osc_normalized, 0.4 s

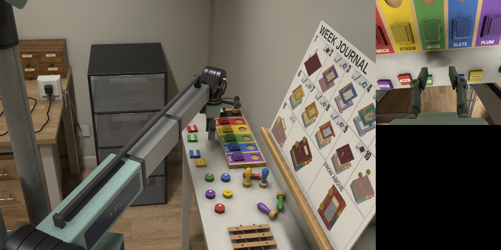R 326 800 909, 0 0 -100, 23 -97 0, 48. Base. Camera 402 -551 1788, -10 84 -53, 99 14 3

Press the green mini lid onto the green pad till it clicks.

[-0.274, 0.098, -0.066, -0.002, -0.004, -0.022, 0.00, 0.000, 0.000, 0.000]
